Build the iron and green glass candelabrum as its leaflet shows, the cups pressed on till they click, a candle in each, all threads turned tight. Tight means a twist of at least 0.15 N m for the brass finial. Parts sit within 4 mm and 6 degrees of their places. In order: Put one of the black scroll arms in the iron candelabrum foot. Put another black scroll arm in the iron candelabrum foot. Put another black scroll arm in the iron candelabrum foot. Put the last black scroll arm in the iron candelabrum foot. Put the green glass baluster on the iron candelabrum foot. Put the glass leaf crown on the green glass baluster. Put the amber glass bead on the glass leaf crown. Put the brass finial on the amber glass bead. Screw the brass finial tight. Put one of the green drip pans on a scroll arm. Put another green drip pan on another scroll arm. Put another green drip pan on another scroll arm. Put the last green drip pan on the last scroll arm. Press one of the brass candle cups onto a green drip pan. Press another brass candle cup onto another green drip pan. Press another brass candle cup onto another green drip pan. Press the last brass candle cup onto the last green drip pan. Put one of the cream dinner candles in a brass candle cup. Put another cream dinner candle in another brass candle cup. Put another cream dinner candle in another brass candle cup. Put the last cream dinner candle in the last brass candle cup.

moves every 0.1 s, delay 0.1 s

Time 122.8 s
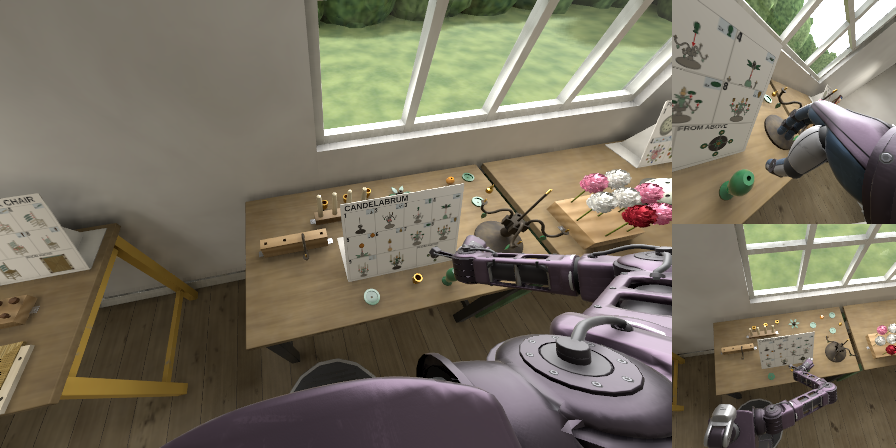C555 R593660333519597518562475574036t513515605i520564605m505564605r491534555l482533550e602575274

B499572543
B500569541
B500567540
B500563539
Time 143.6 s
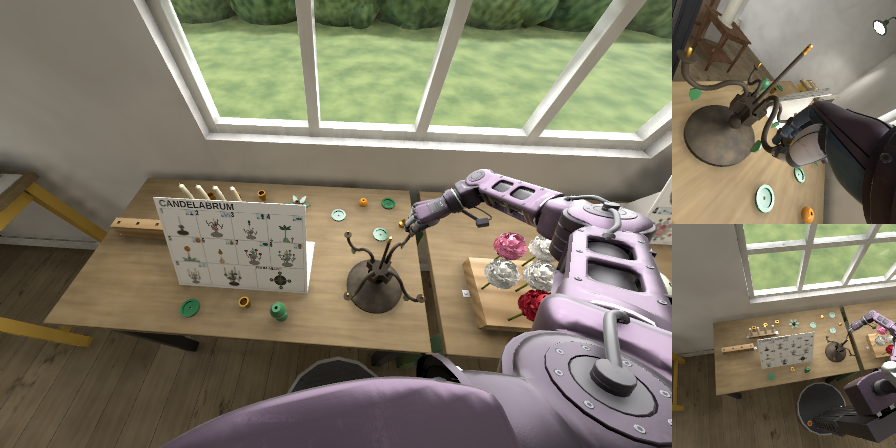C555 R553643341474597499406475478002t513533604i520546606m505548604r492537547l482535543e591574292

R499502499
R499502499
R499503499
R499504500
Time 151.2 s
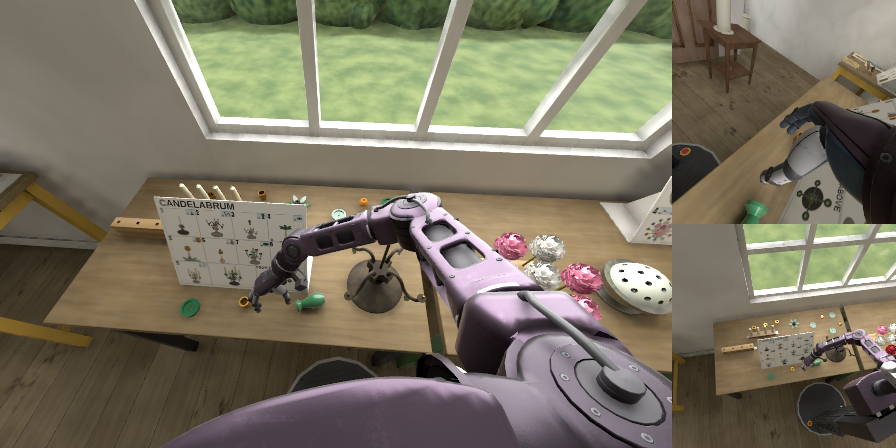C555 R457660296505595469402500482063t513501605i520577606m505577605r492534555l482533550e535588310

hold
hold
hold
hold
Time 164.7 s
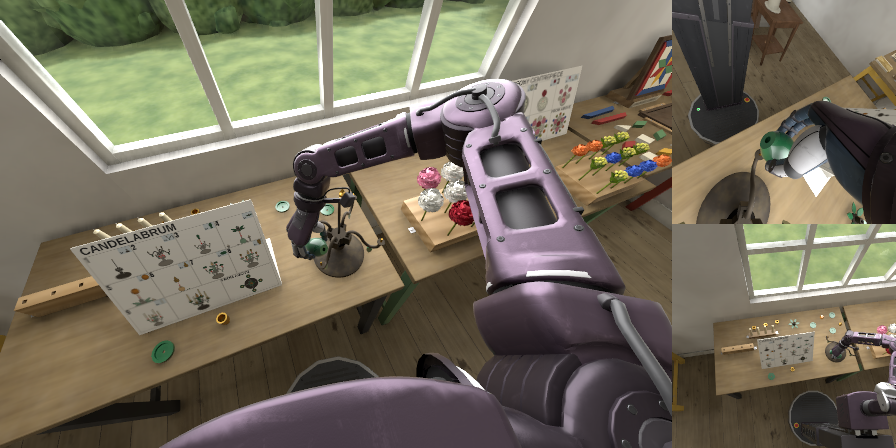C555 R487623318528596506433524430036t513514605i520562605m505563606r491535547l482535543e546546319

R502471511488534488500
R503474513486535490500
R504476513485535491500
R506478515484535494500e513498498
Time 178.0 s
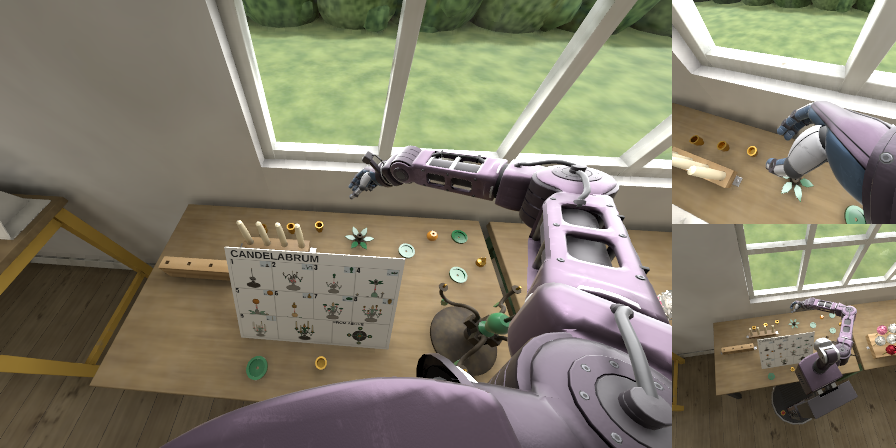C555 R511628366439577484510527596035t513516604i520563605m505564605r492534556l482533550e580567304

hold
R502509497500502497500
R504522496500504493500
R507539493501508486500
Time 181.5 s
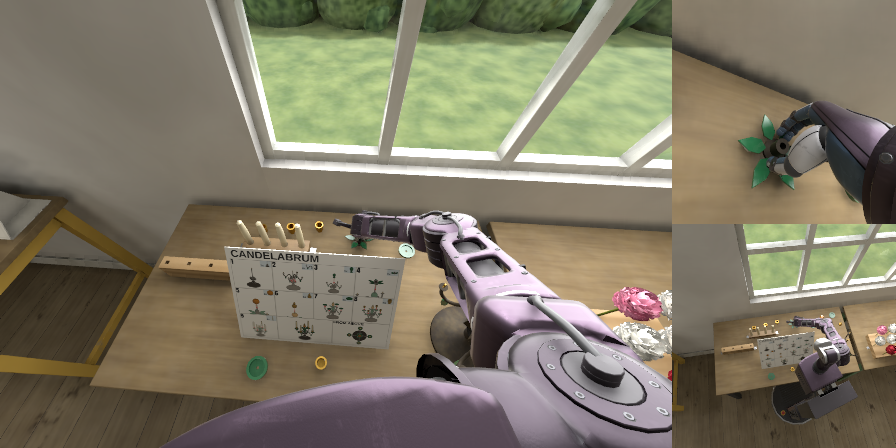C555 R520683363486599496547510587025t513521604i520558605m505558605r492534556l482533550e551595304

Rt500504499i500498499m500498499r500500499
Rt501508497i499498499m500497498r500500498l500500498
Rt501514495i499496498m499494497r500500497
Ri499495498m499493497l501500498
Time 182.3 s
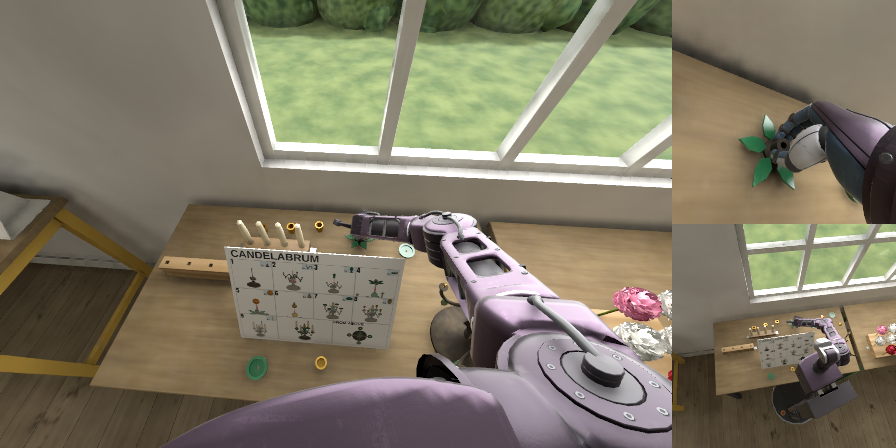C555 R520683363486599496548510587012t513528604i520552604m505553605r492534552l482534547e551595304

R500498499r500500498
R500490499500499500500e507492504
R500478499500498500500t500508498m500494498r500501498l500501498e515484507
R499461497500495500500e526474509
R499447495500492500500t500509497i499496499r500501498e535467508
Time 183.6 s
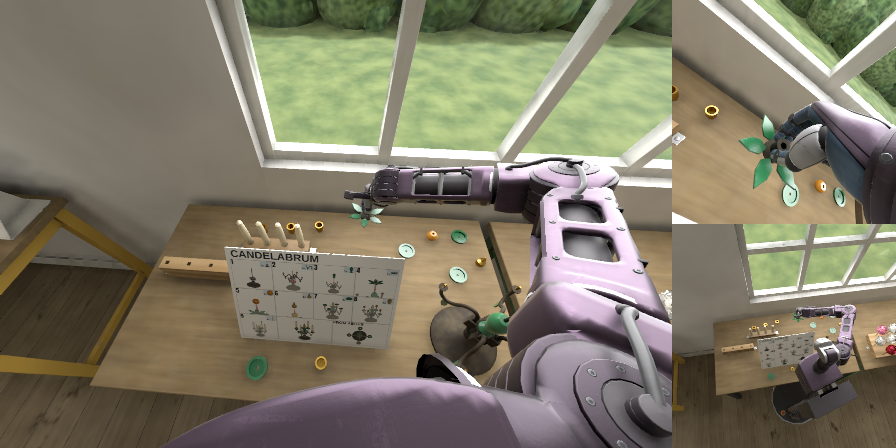C555 R520632353489599491507510599012t513528604i520551605m505553605r491536547l482535543e581563304

R500436472500481500500
R499442473499484500500
R499453475499488500500
R499462478499491500500
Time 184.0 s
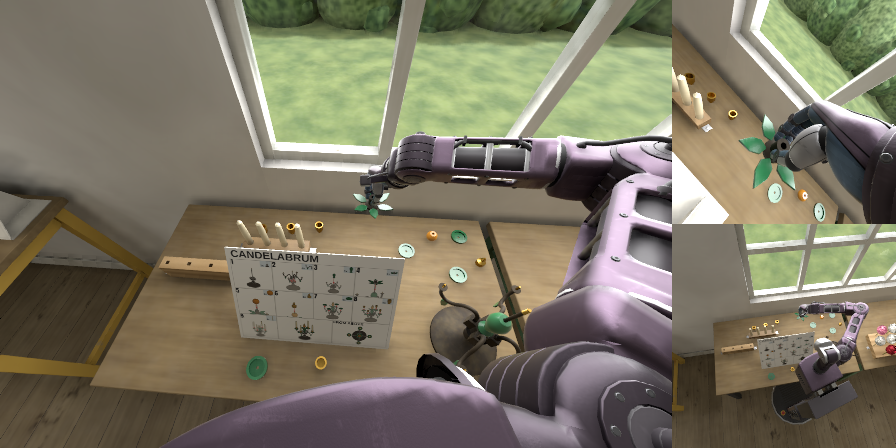C555 R520608343491599489482509598012t513528604i520551605m505553605r491536547l482535543e590551298

R499472483499494500500
R499481487499496500500
R499490493
hold
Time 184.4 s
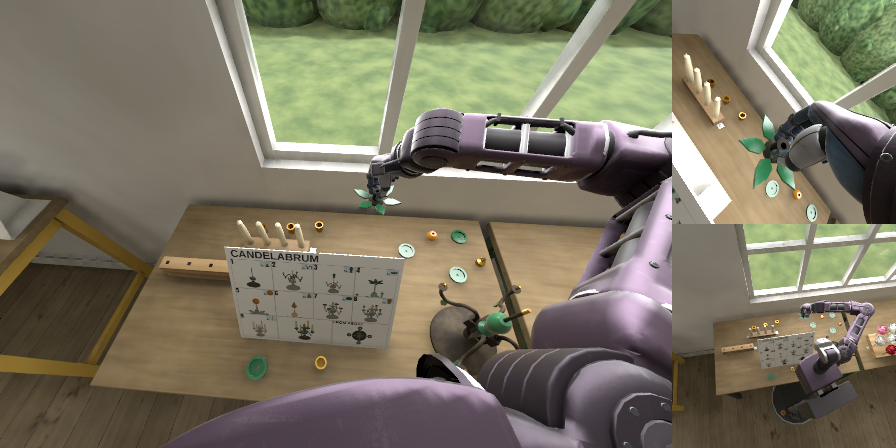C555 R521597336492599488474510596012t513528604i520551605m505553605r491536547l482535543e594547294

R499499499
hold
hold
hold
B499500499
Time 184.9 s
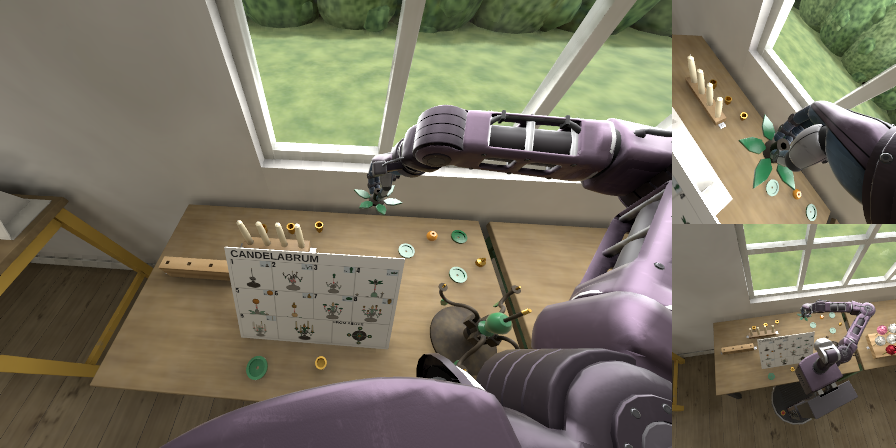C555 R521596335492599487473510596012t513528604i520551605m505553605r491536547l482535543e594547294

B495497492
B488493478
B478488462
R503498495501500500500 B469483447
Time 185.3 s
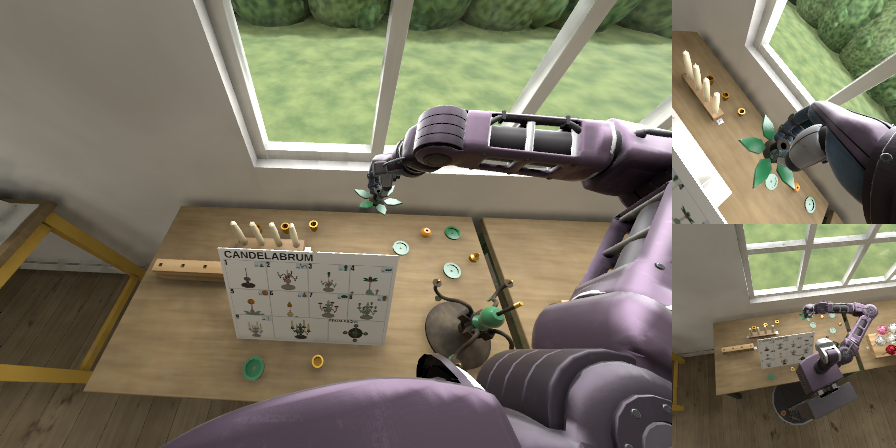C556 R521596334493599487473511596012t513528604i520551605m505553605r491536547l482535543e593547294

B463480437
B459478429
B457478427
R496499500 B459479429
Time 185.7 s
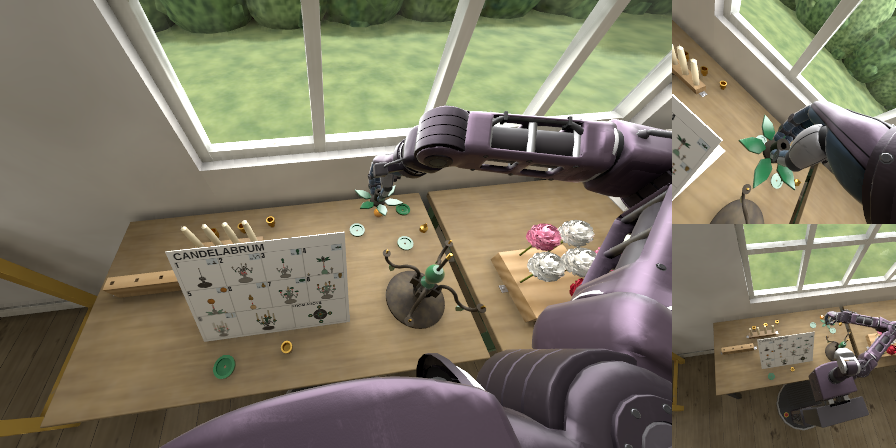C555 R521596335492599488473510596012t513528604i520551605m505553605r491536547l482535543e590547298

B462480434
B467483443
B475487457
B483491471
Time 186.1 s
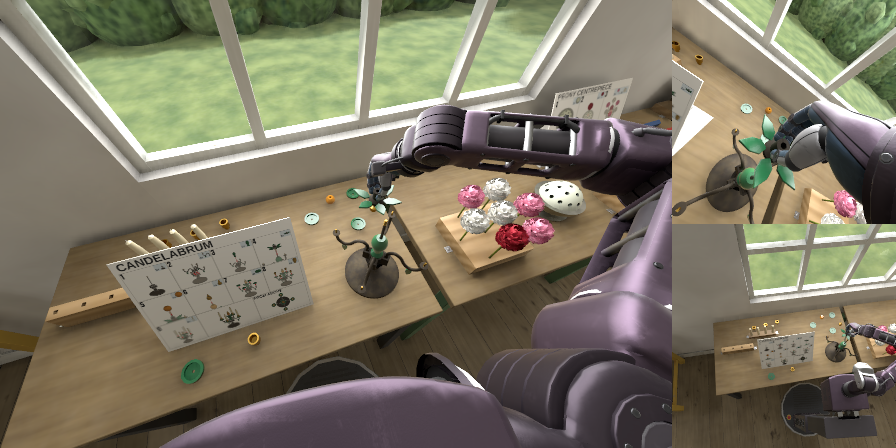C555 R520596335492599488473510596012t513528604i520551605m505553605r491536547l482535543e590547298

B493496487
hold
hold
hold
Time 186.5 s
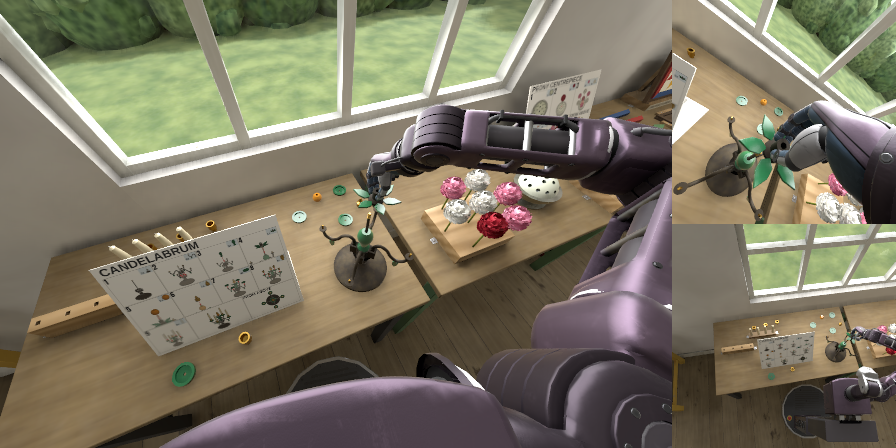C555 R520596335493599488473510596012t513528604i520551605m505553605r491536547l482535543e593547294

hold
hold
hold
hold
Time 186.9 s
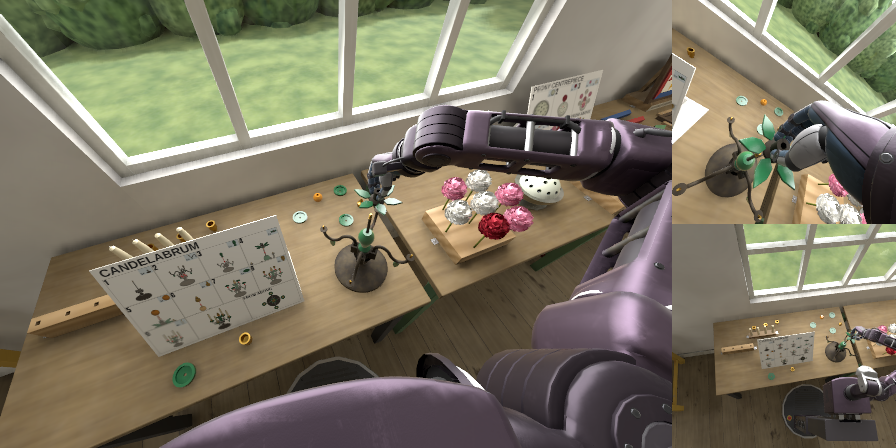C555 R521596335493599488473510596012t513528604i520551605m505553605r491536547l482535543e594547294

hold
R498499501
R497499501
R497501501
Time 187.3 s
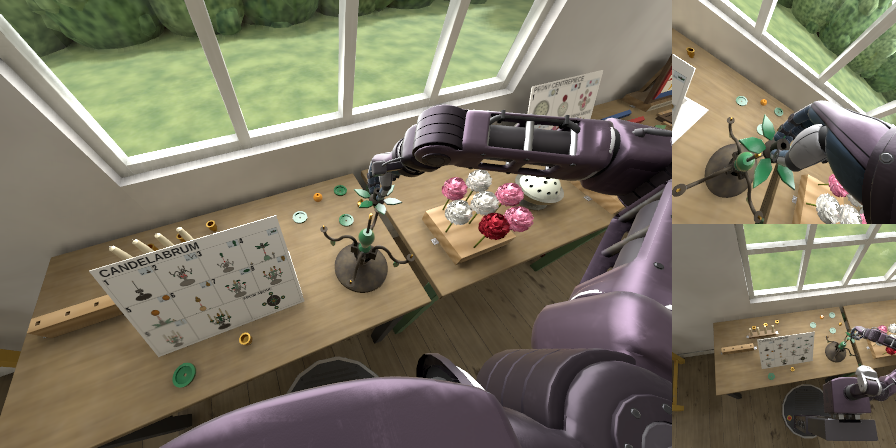C555 R521596335493599487473510596012t513528604i520551605m505553605r491536547l482535543e594547294

R497504500
hold
hold
hold
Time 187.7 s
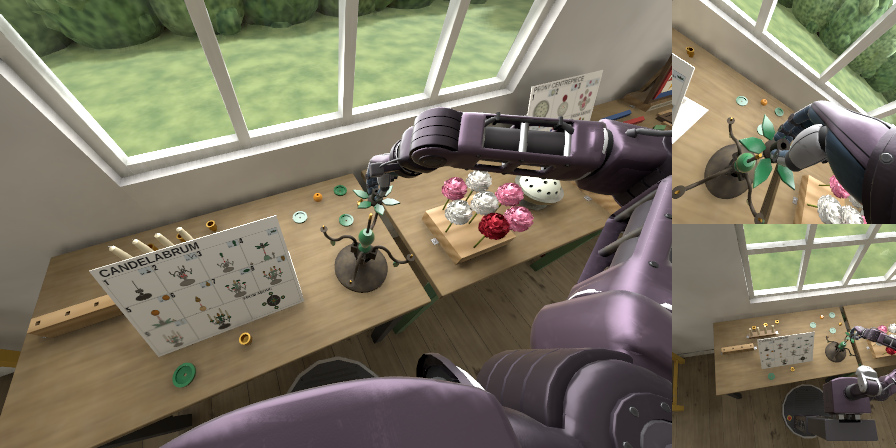C555 R520597336493599487473510596012t513528604i520551605m505553605r491536547l482535543e593547295

hold
Rt500514495i499494498
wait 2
R498506499
R497513498501499500500
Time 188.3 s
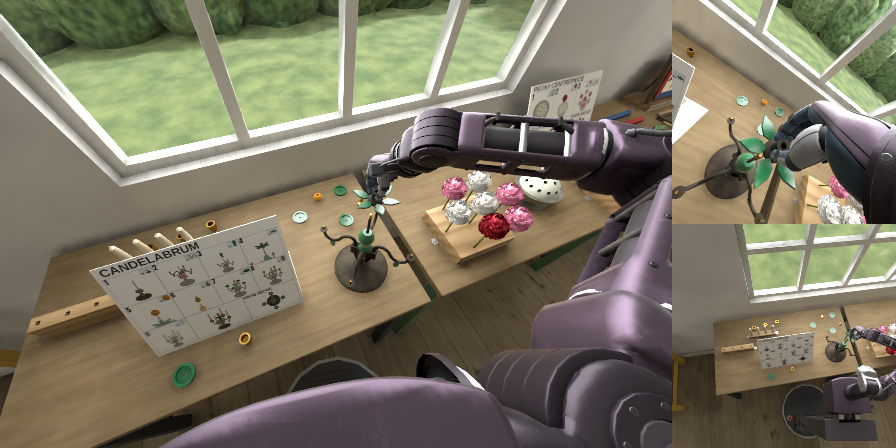C555 R520597336493599488473510596011t512528604i520551605m505553605r491536547l482535543e593547295

R496520497502499499500
R496521497503500499500
R497519497
R498514498
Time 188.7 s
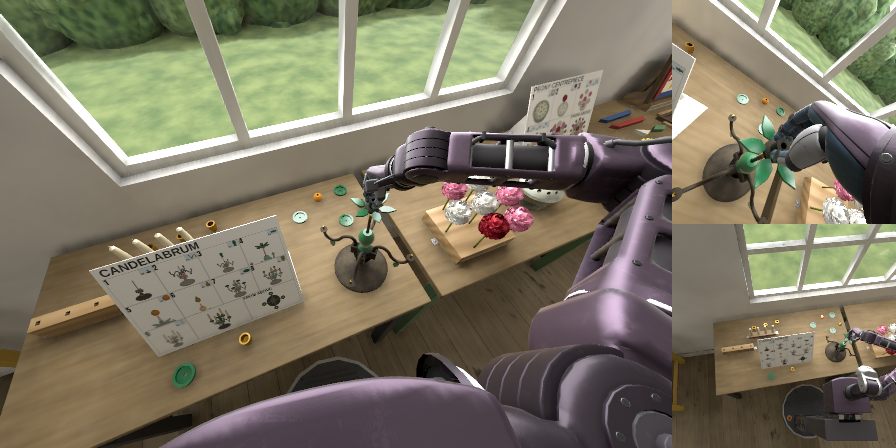C555 R519603335494599489472508596011t512528604i520551605m505553605r491536547l482535543e592550296

hold
R499502499
hold
hold
hold
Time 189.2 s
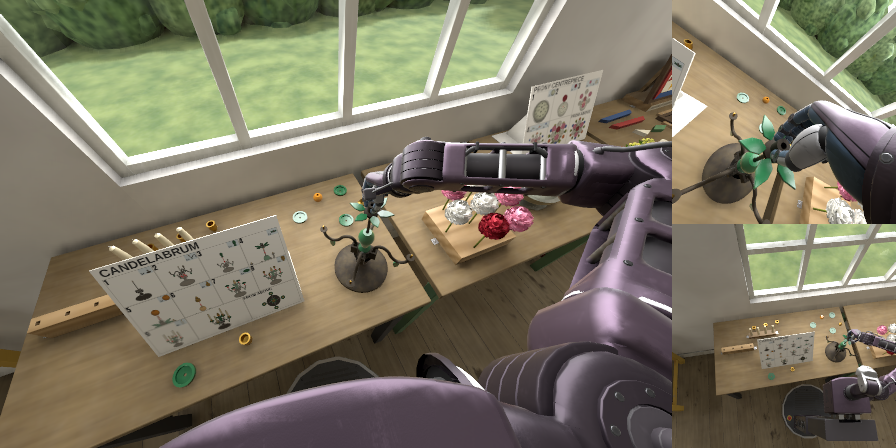C555 R519607335494599490473508596011t512528604i520551605m505553605r491536547l482535543e592552296

R499500499
R499502499
R499504499
R499505499
R499505499
R499506499
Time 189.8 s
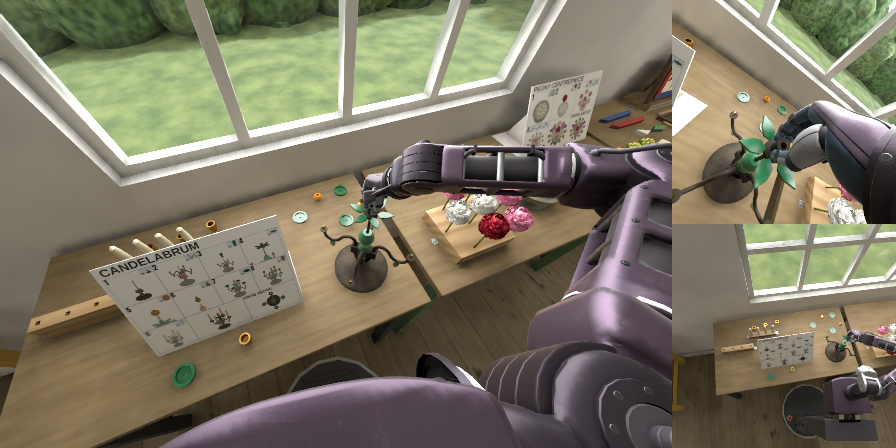C555 R519609335493599490473508596011t512528604i520551605m505553605r491536547l482535543e592553296

R499506499
R499505499
R499504499
hold
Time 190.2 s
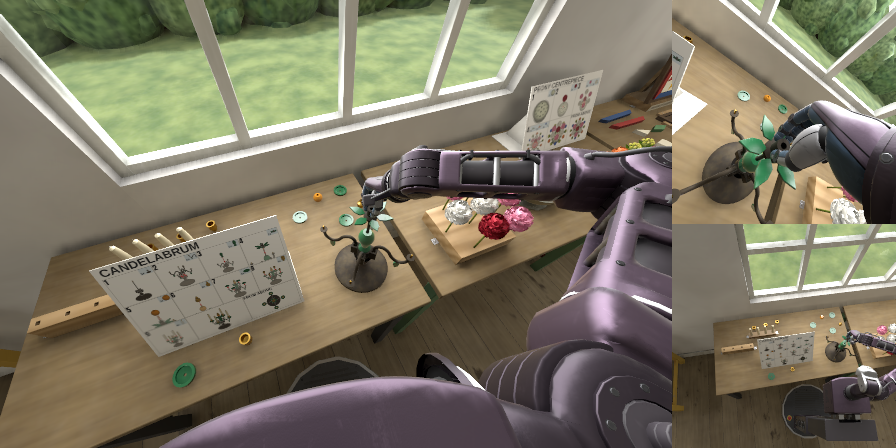C555 R519611335494599490473508596011t512528604i520551605m505553605r491536547l482535543e592554296

hold
hold
R499506499
R499514499
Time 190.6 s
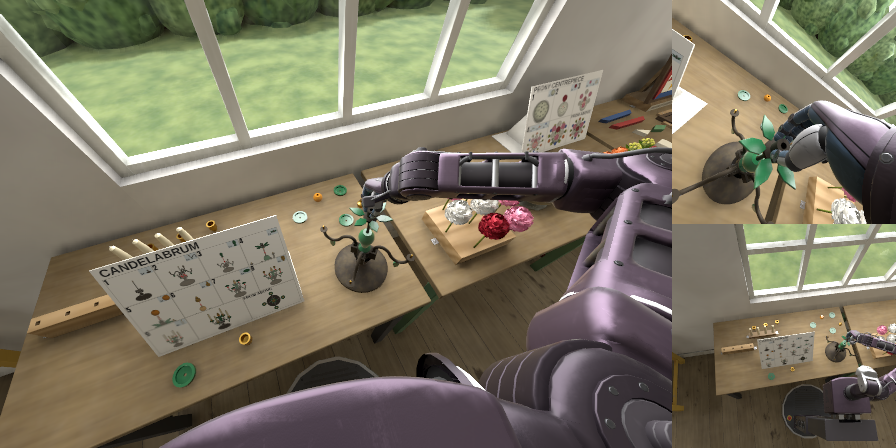C555 R519612335494599490473508596011t512528604i520551605m505553605r491536547l482535543e592554296

R499522499
R499526499e497509502
R499527499
R499526499
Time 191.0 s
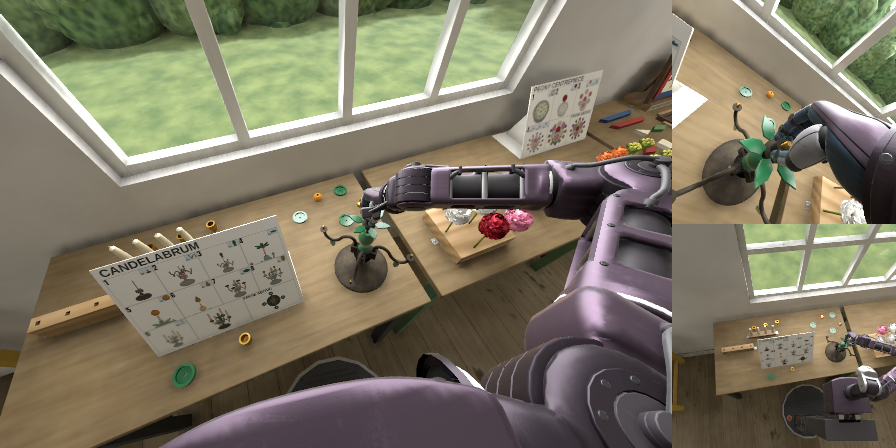C555 R519621335494599490473508596011t512528604i520550605m505553605r491536547l482535543e591558297

R499521499
R499516498
R499508499
hold
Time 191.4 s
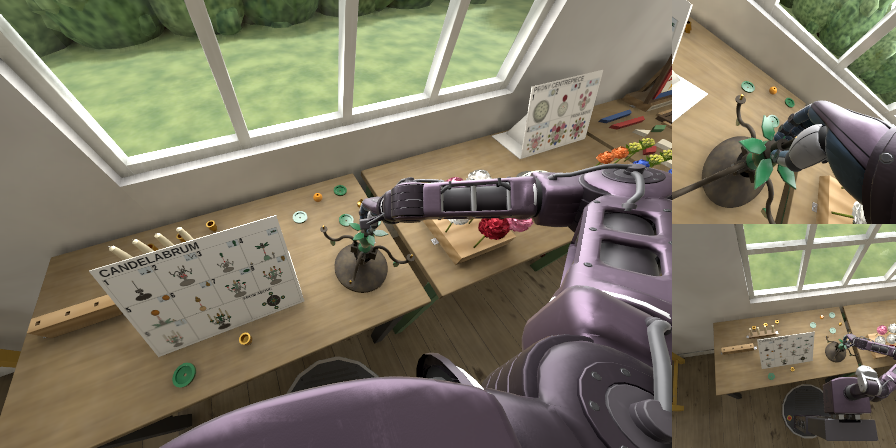C555 R519628335493599490473508596011t512528604i520550604m505553605r491536547l482535543e590561297

hold
R499499500
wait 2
R499500499
R499499499
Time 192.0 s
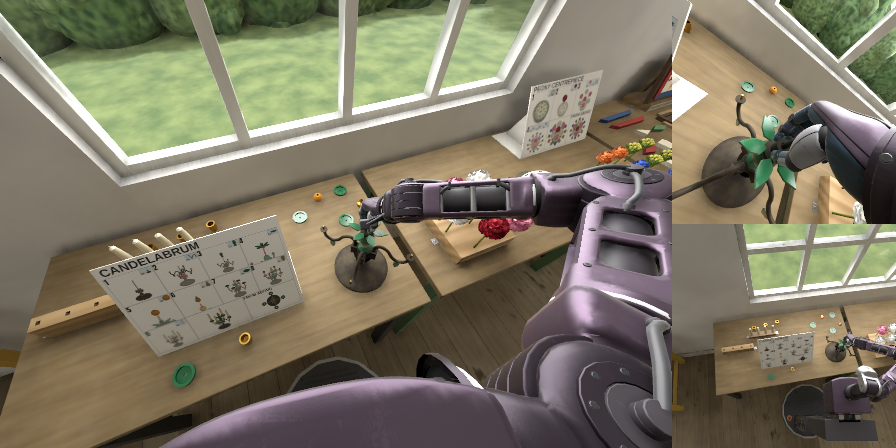C555 R519628335493599490473508596011t512527604i520550604m505553605r491536547l482535543e590562297

hold
hold
hold
Rt502514495i499494498m500492497
R499500500t501507498i499497499m500496499
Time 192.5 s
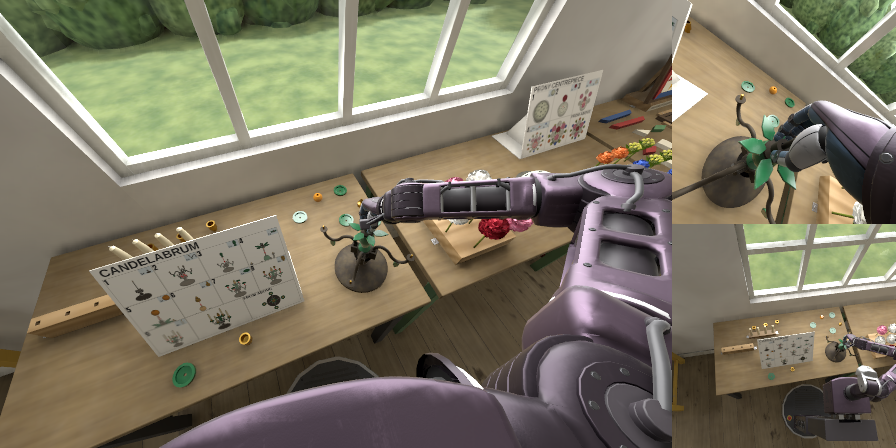C555 R519628335493599490473508596011t512528604i520550604m505553605r491536547l482535543e590562297

Rt500499500i500501500m500501500
R499500499t500498500i500502500m500502500
Rt500496500i500504500m500504500
Rt500490500i500510501m500510500r500499502l500500501
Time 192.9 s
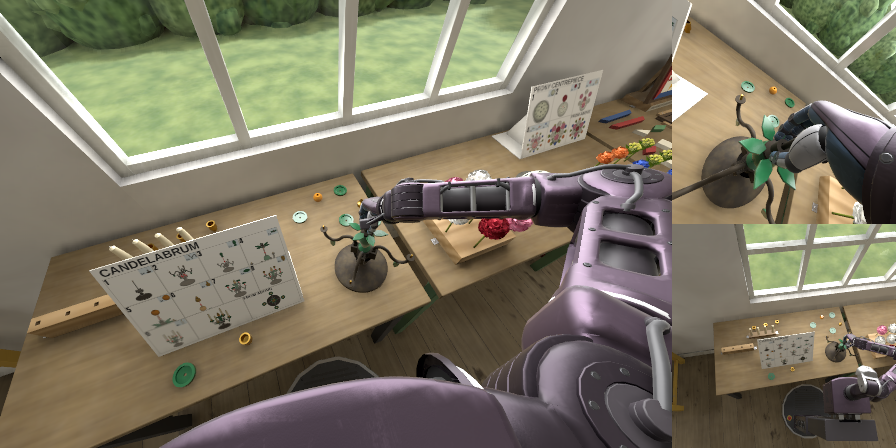C555 R519628335493599490473508596016t512525604i520552605m505555605r491536547l482535543e590562298

Rm500508500r500499503l501498503
Ri500507500m500505500r501497504l500498504
Ri500503500r500499505l500499502
Rt501500500l500500501
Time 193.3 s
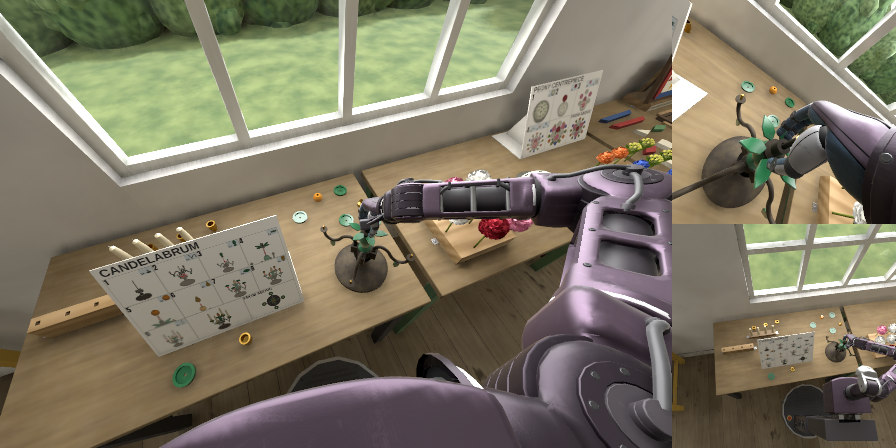C555 R519628335493599490473508596034t512516604i520561605m505563605r492534550l482533546e590562297

Rr500501503l501500501
R499496499r500500502
R499490499r500500502l500500501
R499481499l500500501
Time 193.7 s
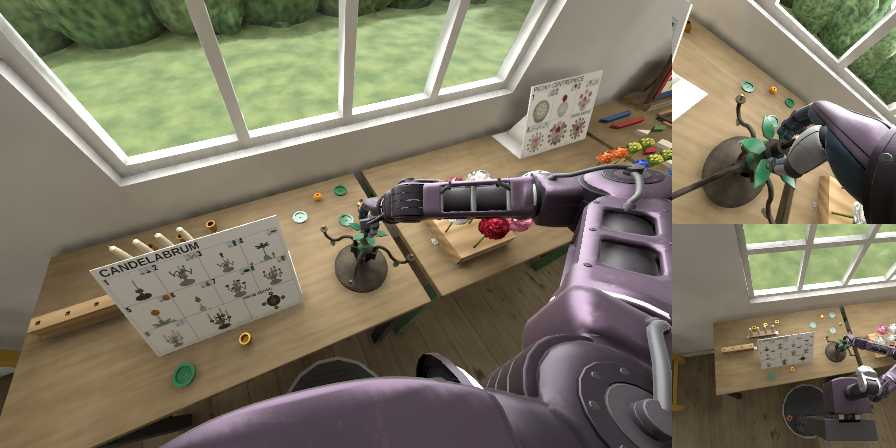C555 R519627335494599490473508596034t513516604i520562605m505563605r492534554l482533547e590562297

R499473499l500500501
R499469499l500500501
R499470499m501500500l500500501
R499475499l500500501
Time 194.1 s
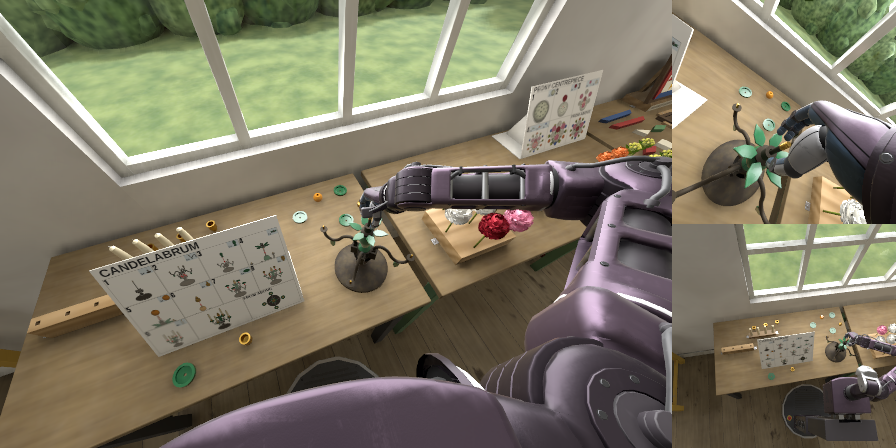C555 R519618335493599490473507596034t513516604i520562605m505563605r492534555l482533549e591558297

R499481500l501500501
R499489499
hold
hold
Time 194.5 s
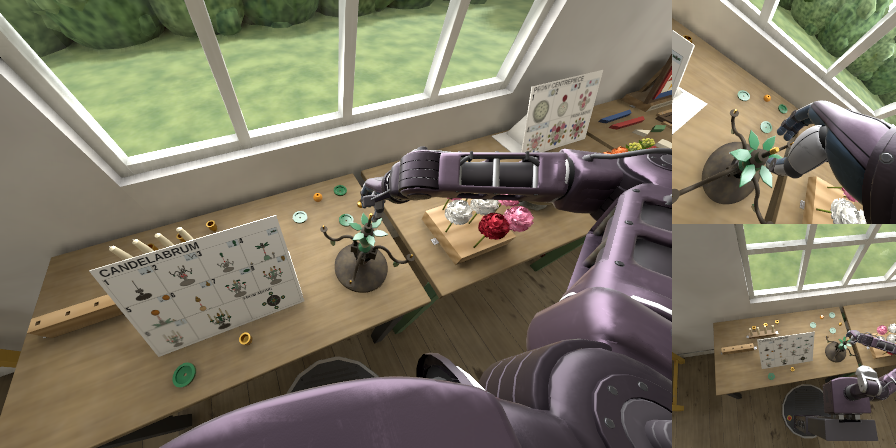C555 R519611335494599490473508596034t513516604i520562605m506563605r492534555l482533550e592554296

hold
R504497504501503500500t500492500i500507500m500507500
R511495510501506499500t500489500i500511500m500511500
R521497517502513498500t500490500
R527502521503518497500e504497496
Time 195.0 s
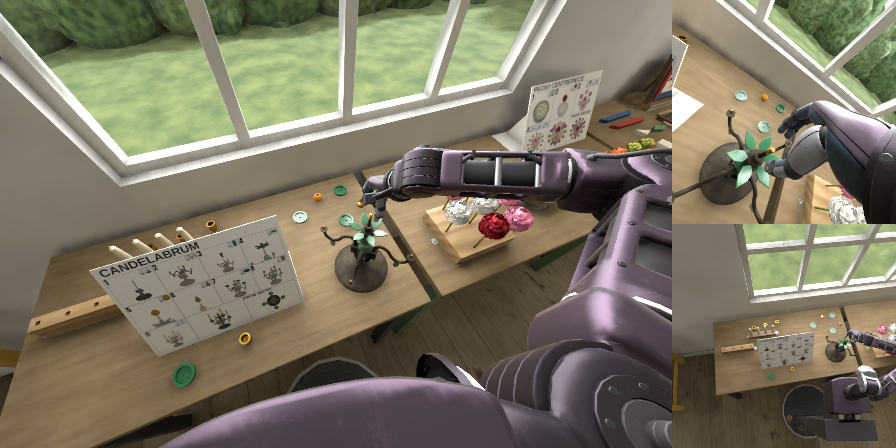C555 R521610337493599491476507597045t513511604i520568605m506569605r492534555l482533550e593554295

R527507521503519497500
R523509519503517498500
R515510513502512498500
R509509508501507499500
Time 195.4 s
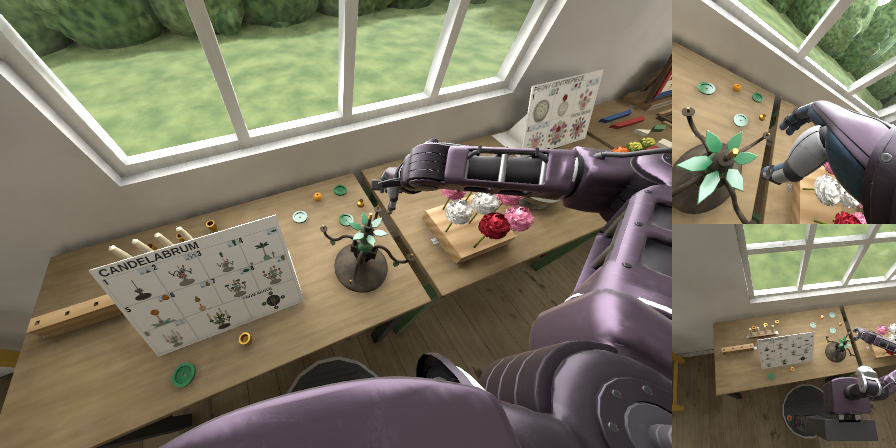C555 R531612345495600496499504600056t513505604i520573605m506574605r492534555l482533550e594554294

R504505503500503499500
hold
hold
hold
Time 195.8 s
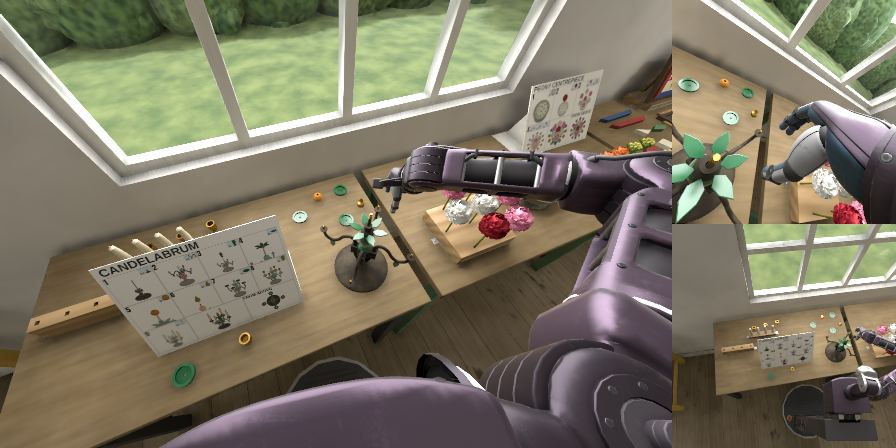C555 R534614347496600496505504600056t513505604i520573605m506574605r492534555l482533550e593555294

B500500501
B504500508
B512499522
B521499538
B528499552
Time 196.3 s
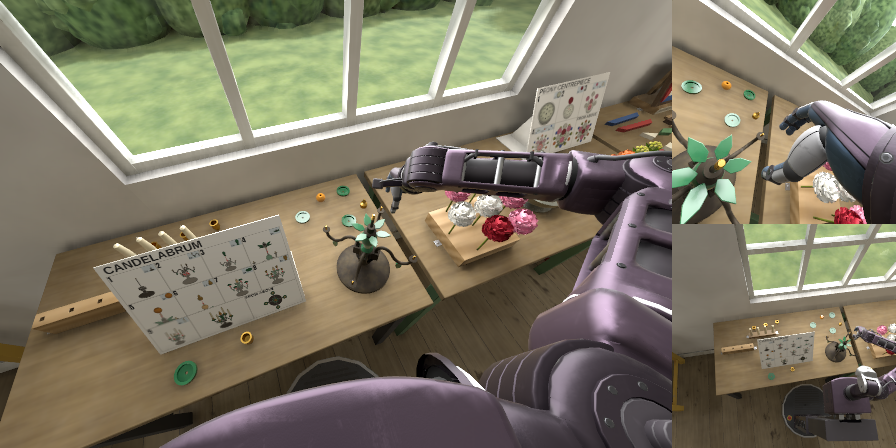C555 R533614347496600497505503600056t513505604i520573605m506574605r492534555l482533550e593555296

B534500563
B538500569
B540500573
R498500500 B539499572
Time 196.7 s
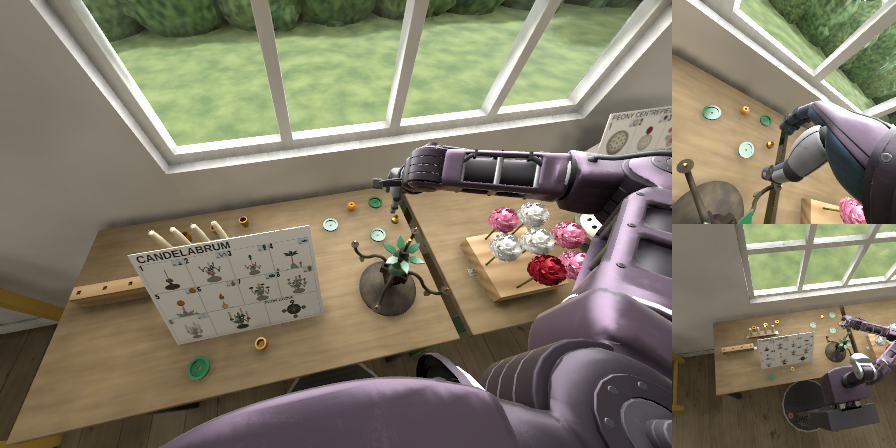C555 R533614347496600496505504600056t513505604i520573605m506574605r492534555l482533550e593555295

B536499568
B531499558
B525500546
B517500531
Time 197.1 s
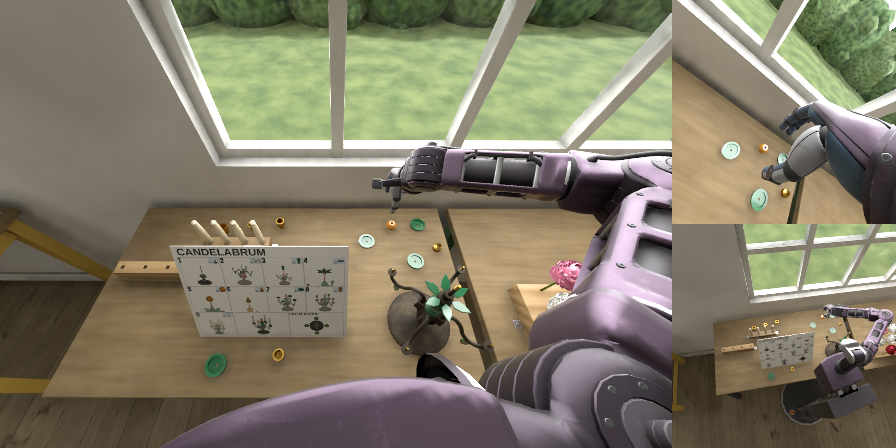C556 R533615347496600496505504600056t513505604i520573605m506574605r492534555l482533550e593555294

B507500515
hold
hold
hold
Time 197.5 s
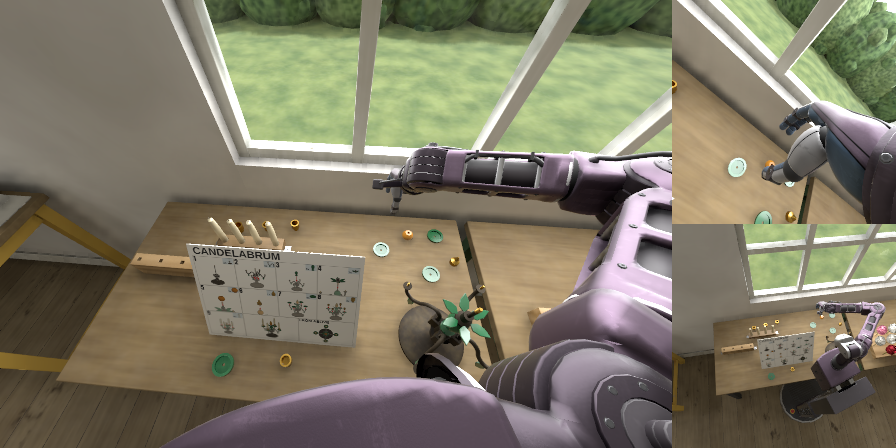C555 R534615346496600496505504600056t513505604i520573605m506574605r492534555l482533550e594555293

hold
hold
hold
hold
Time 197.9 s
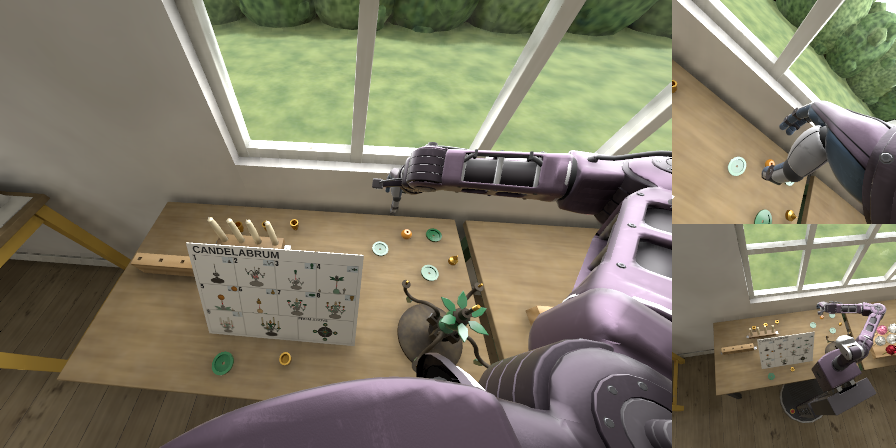C555 R533615347496600496505504600056t513505604i520573605m506574605r492534555l482533550e593555294

hold
R505506502500501500500
R511515507500502500500
R519530512501504499500
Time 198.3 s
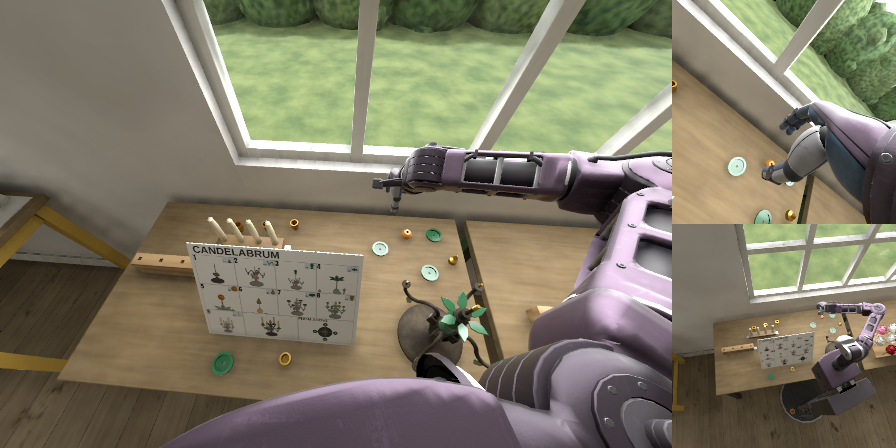C555 R534615347496600497506504600056t513505604i520573605m506574605r492534555l482533550e593555295

R524542515501506499500
R528552516501508499500
R530558518501510499500
R530559518502511498500e489523506
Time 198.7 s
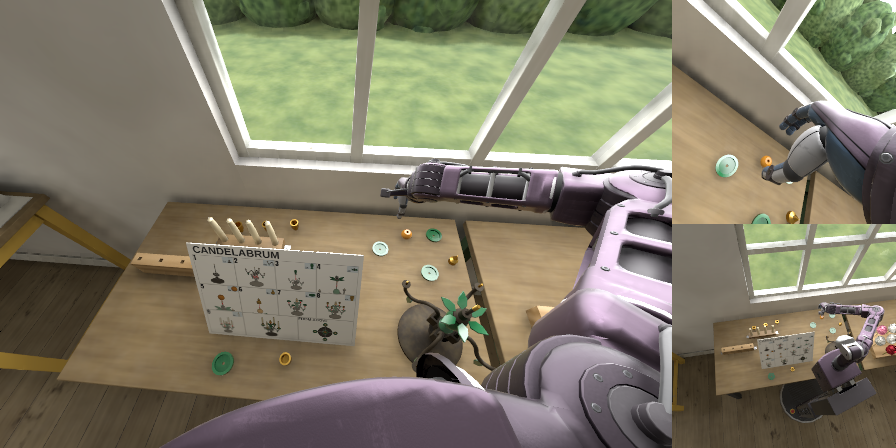C555 R541627352496600497511503599056t513505604i520573605m506574605r492534555l482533550e593561294

R530560518502511498500e485525508
R527556516502510498500e482527509
R525553515502509498500e481529507
R520545512502507498500e481527506
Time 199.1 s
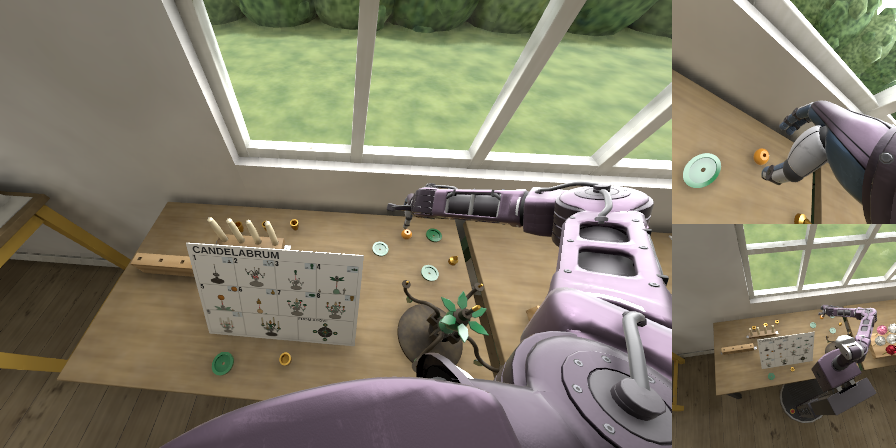C555 R555652360498600498526502596056t513505604i520573605m506574605r492534555l482533550e588570297

R516537509501505499500e482524505
R510526506
R506519504501502500500
R502510501
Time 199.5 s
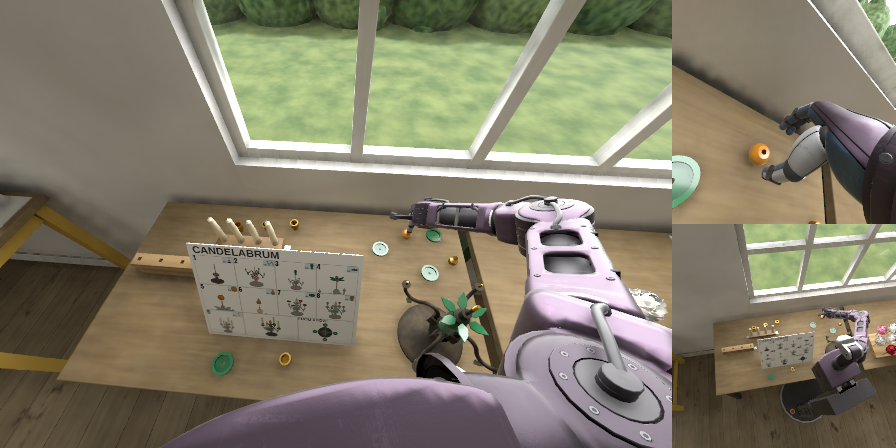C555 R562668364500600499533501594056t513505604i520573605m506574605r492534555l482533550e581579299

hold
hold
hold
hold
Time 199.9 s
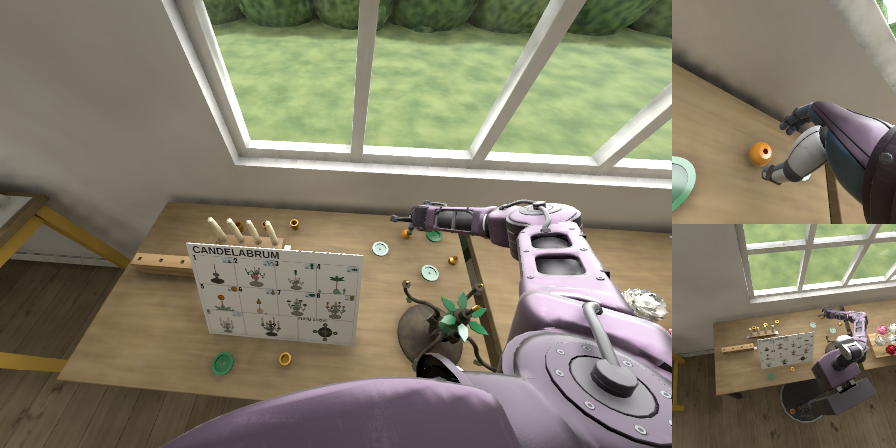C555 R562671364499600500534500594056t513505604i520573605m506574605r492534555l482533550e580581299

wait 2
R500508501
R500517502
R499526502
R499528501
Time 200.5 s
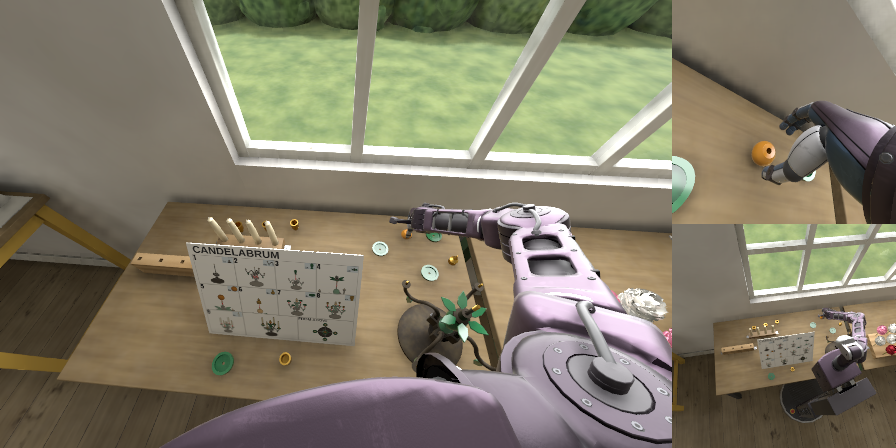C555 R563675365499600500534500594056t513505604i520573605m506574605r492534555l482533550e578584299

R499525500
R499518499
R499509499
hold
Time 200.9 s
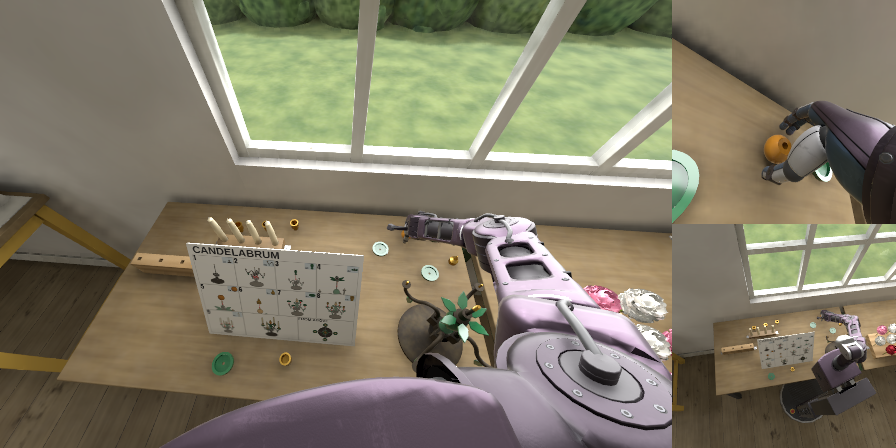C555 R562683365499600500534500594056t513505604i520573605m506574605r492534555l482533550e571591299

hold
hold
Rt500507500i500494500m500494500
Rt500513500i500488500m500488500
Rt500513500i500488500m500488500
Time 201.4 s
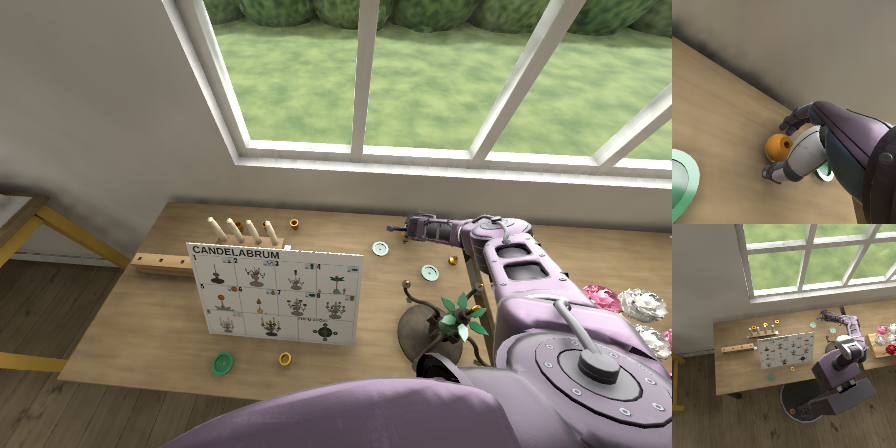C555 R562684365499600500534500594049t513508604i520570605m506571605r492534555l482533550e570592299

Rt500502500i500499500m500499500
Rt500507499i500497499m499497499r500500499l500500499
Rt501514497i500494499m499494498r500500497l500500498
Rt501518496i499491499m500490498
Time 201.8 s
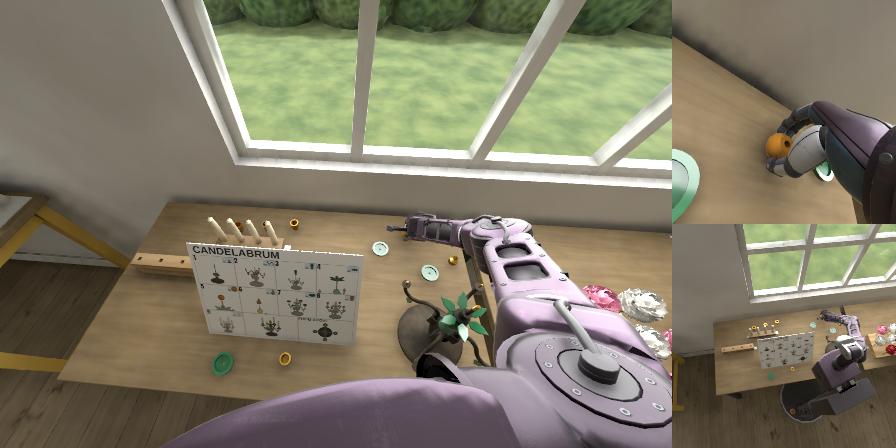C555 R562684365500600500534500594035t513516604i520564605m505564605r492534555l482533549e570592299

Ri499492499l501500498
Rt501516496i499491498m500490497r500500498l501501498
Rr500500498
Rr500500498l500500498
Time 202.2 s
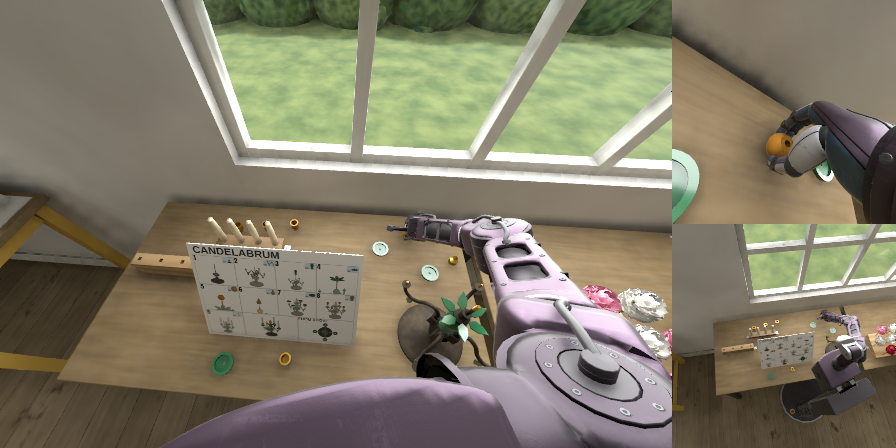C555 R562684365500600500534500594030t513519604i520560605m505562605r492534552l483533546e570592299

Rt502517496m500491498r500500498l500500498
R499494498500499499500
R498484497500498499500r500500498l500501498
R494470493500494500500e525475501
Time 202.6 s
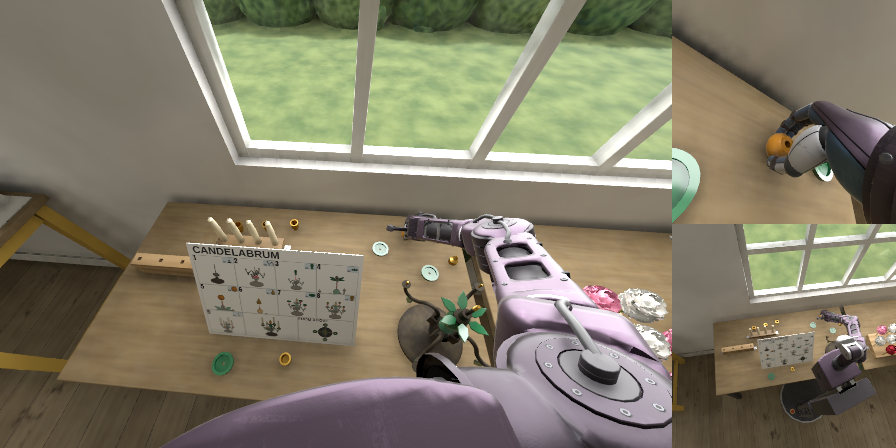C555 R562683365500600500534500594030t513519604i520560605m505562605r492534550l482534544e570591299

R486457485500487500500
R479447477500478500500r500501499l500501499
R474441472499471500500
R472439470499465501500
